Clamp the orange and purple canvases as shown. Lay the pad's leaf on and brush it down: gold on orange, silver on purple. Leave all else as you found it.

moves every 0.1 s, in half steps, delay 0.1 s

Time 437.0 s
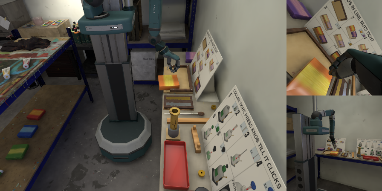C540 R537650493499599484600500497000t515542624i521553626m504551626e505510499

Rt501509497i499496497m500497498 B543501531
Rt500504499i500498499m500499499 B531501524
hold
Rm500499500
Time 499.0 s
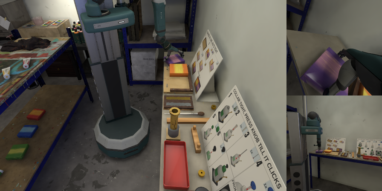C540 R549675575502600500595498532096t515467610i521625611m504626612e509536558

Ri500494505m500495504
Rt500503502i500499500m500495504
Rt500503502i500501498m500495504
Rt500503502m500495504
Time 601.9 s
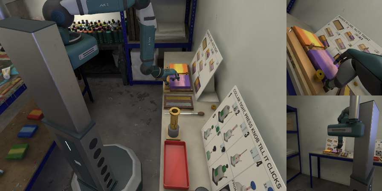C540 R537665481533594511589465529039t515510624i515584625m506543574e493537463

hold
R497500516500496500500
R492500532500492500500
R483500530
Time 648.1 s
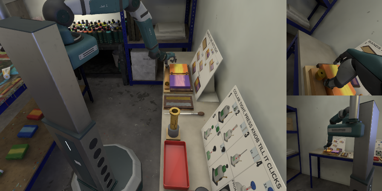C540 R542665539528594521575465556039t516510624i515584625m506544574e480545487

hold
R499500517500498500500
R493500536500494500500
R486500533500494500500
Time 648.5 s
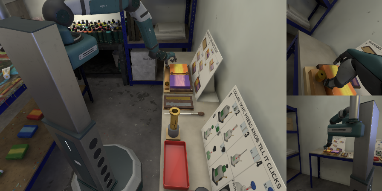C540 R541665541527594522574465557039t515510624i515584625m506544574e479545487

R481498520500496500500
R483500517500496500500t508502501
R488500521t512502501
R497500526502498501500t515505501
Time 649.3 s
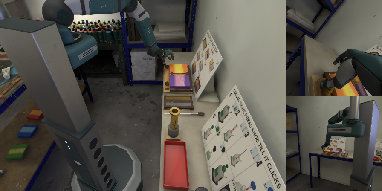C540 R539665549526594522572466561041t524508624i515584625m506544574e476546491

R504498532501496498500t496505500
R469498518501494498500t492497501
R442500485t492494500
R453500448500502500500
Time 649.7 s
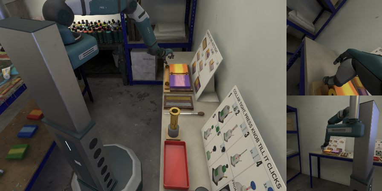C540 R537665553526594523570465563035t519514625i515584625m506544574e475548492

R486500426500508500500t497497500
R534502434500512500500
R562502460500512500500t499499500
R547500497
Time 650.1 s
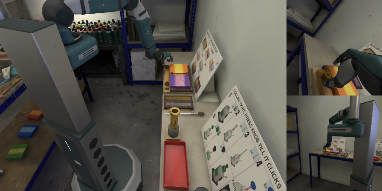C540 R537665540527594522573465558039t515510625i515584625m506544574e478544489

R512498526500498500500
R490500528500494500500
R482498519
R483500517500496500500t508503501
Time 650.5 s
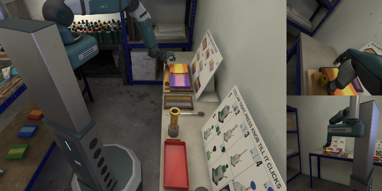C540 R540665543527594522573465559042t507507623i515584625m506544574e478546489

R488500521500496500500t511504501
R497500526t514506502
R504498527t517508502
R515498523t524512502
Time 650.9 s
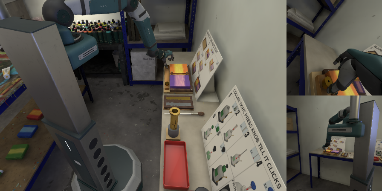C540 R538665546526594522571466561048t499500622i515584625m506544574e477546490

R521500522t528516502
R520498535504500498500t531520502
R514498548504498498500t533524501
R485500537507498498500t536529501
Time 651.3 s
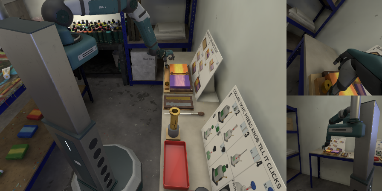C540 R539665548525595520571468563056t496493621i515584625m506544574e477547491

R460498514508498496500t539535501
R468498476508504496500t539538500
R495506425504512501500t501508499
R539498418504516501500t486489502
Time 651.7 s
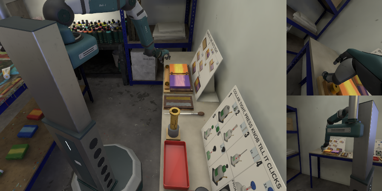C540 R532665549526594522569466563023t532526621i515584625m506544574e475544493

R567500444502516501500t485484503
R552502478t491488501
R525504495t490496500
R505500497t496498500
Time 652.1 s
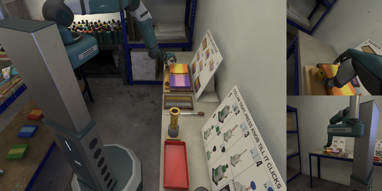C540 R542665539527594521575466556039t518510624i515584625m506544574e480544487

Rt498500500
R499500502
hold
R495502512500498500500t500502500
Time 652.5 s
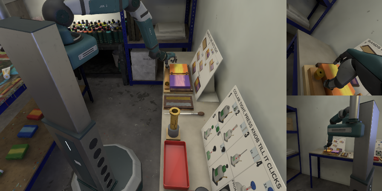C540 R542665538527594521575466556040t515508624i515584625m506544574e480545487

R493504528501496498500
R487506534500494500500
R482504524500494500500t500500501
R480502517t504501500
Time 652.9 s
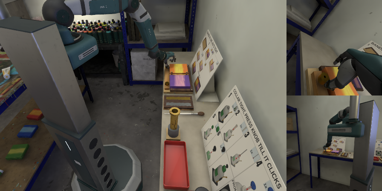C540 R540666543527594522573465559040t510508624i515584625m506544574e479546488

R483502517500496500500t509501501
R489502522t512501501
R497500526502498501500
R505500522t524503502
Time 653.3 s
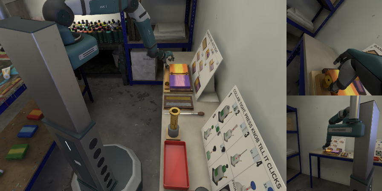C540 R538666546527594522571466561043t497506622i515584625m506544574e477546490

R514500517t530506503
R518500523t534511503
R516500540504500501500t537514503
R496502539506498499500t540519502
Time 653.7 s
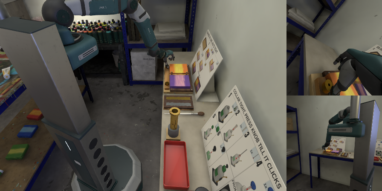C540 R539666549526594521571467563051t493498620i515584625m506544574e477548491

R465500520506498499500t544525503
R507506504499502502500t549522505i500506500 B500500500
Rt554522505
Rt524517498i500505500
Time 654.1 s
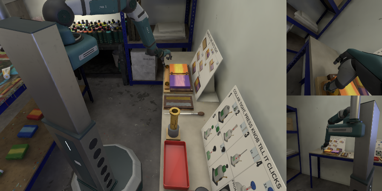C540 R537666553526595520568468566041t524510625i515587626m506544574e475547493

Rt492493501
R512498486t484486502
R504498493501502498500t485487502
R501500498t490493500
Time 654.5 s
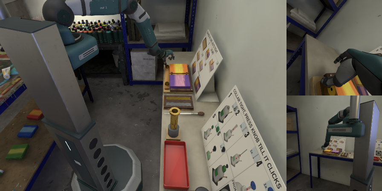C540 R539666551525595520570468564044t522508625i515590626m506544574e476549491

R500498500t494503500i500496500
R499490504t495503500
R496480507502500501500i500496500
R493468505506500499500t495501500i500499500
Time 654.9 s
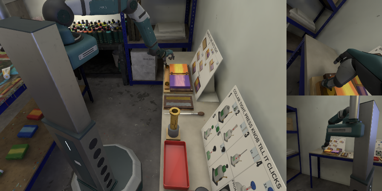C540 R539665551525594521570467563043t520507625i515587626m506544574e476548491

R489468491506502499500t497505500i500495500m500500498
R483478467503504500500t499508499i501492500m500500497
R488494446502506501500t500508499i501492500m500500497
R507510433500510500500t500497500i500503500m500500502
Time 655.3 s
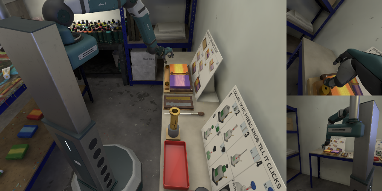C540 R537660547526594523572465560033t516514625i516580626m506544572e476541491

R523520438500512500500t499494500
R528528461500508500500
R524528484500504500500
R514520493500502500500
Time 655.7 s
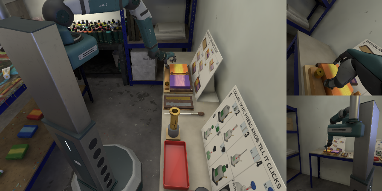C540 R541664537527594521576465555040t515509624i515584626m506544574e480542487

R505508497
Rt500501500
hold
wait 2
R497500516498496499500
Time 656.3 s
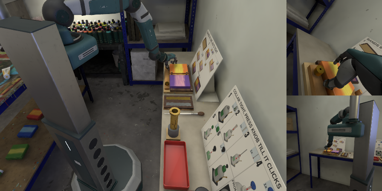C540 R542666536528594521576465555041t516509624i515584626m506544574e480545486

R493500530497494500500t499502500
R492500535497494500500t499502500
R493500530500494500500t499500500
R491500521
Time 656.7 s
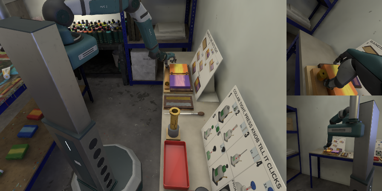C540 R541666541527594521574466558039t515510624i515584626m506544574e479546488

R486500514500496500500t503501500
R486502514
R486502517500498500500t507503501
R490500518502498501500t512504501
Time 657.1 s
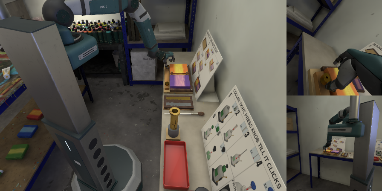C540 R539666544527594521572466560042t506507623i515584626m506544574e478546489

R495500519t516506502
R502500520t520508502
R504500524503500500500t524510502
R493500530503498500500t527514503
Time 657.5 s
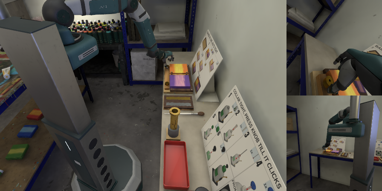C540 R538666546526594521571467562048t499502622i515584626m506544574e477547490

R484500538503496500500t531516503
R487500534t536521503
R496498523t540521505
R507504498t506509499
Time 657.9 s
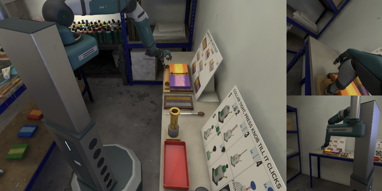C540 R534666553525594522568466565042t518507625i515584626m506544574e474547493

R510500488t491496500
R506496489t488493500
R503480497t491494500
R500460500502502501500t496505500i500495500
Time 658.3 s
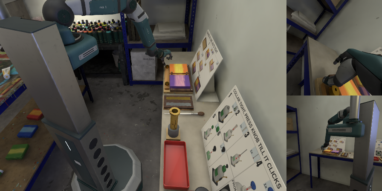C540 R535666552525594523569466563036t520513624i515584626m506544574e475548492

R501452496504508511500t498512500i500489500
R499452492506512518500t499512500i500488500
R500458487508518525500t500510500i500488500
R501466483508522528500t500510500i500487500
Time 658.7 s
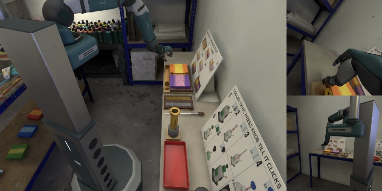C540 R536657551521595524575469559024t515520625i515575626m506544574e475538492

R502476470508524528500t500510500i500488500
R497482456509526526500t500504500i500493500
R494488438508528525500t500504500i500496500
R493494427506528524500t500502499i500496499
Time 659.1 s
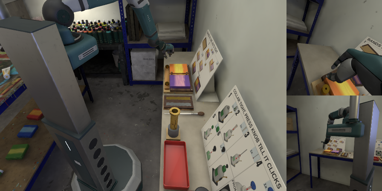C540 R535652545507596528588481543007t515531625i515562626m506544574e477529489

R493500418508530522500t500507498i501493498m500500498
R491502417508532522500t500501500i500501500m500499500
R491500417508532522500m500500501
R493500418507532519500m500500501
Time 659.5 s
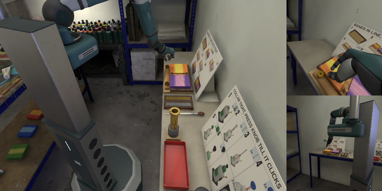C540 R533651530498594534597494522000t515535624i516557625m506544573e480523483

R493500418507530519500i500501500
R493502418507532519500
R493502418506532518500
R491502420506532518500
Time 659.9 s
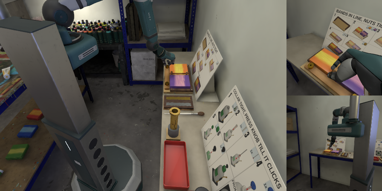C540 R530651514494591540600507499004t515533624i516560625m506544574e483518476

R490500421507532516500
R491500423507534516500
R491502423507534516500
R493502424507534516500
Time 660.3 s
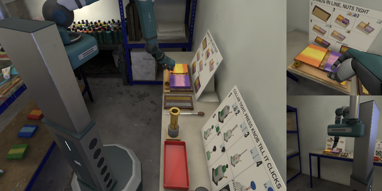C540 R528651498493588547595520477004t515533624i516560625m506544574e485515469

R492500425507534514500
R490500424507534514500
R489500426507534514500
R490502427507534514500
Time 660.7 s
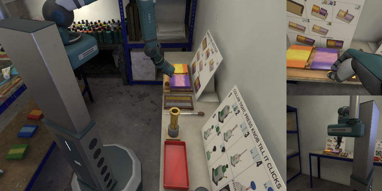C540 R526651483496585553584531456004t515533624i516560625m506544574e488512460

R490502427507536514500
R492500428507534514500
R492500428507534511500
R491500430507536511500
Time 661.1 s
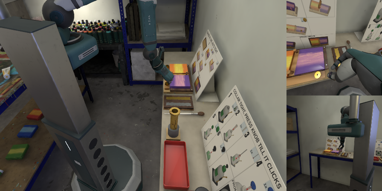C540 R524651469503582558567541439004t515533624i516560625m506544574e489510452

R489502429507536511500
R489500429505536512500
R491500430507536511500
R489500431507536511500
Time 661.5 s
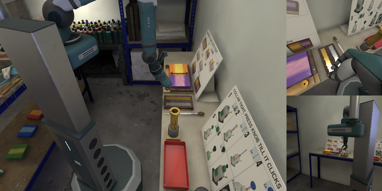C540 R522651455512579560546549426004t515533624i516560625m506544574e490509443

R488500433507536511500
R488500433507534511500
R489502431505536509500
R491502433505536509500
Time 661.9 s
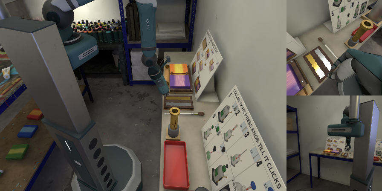C540 R521651441521577560522556420004t515533624i516560625m506544574e490508433

R490500434505536509500
R490498434505536509500
R488500433506536508500
R488500433506536508500
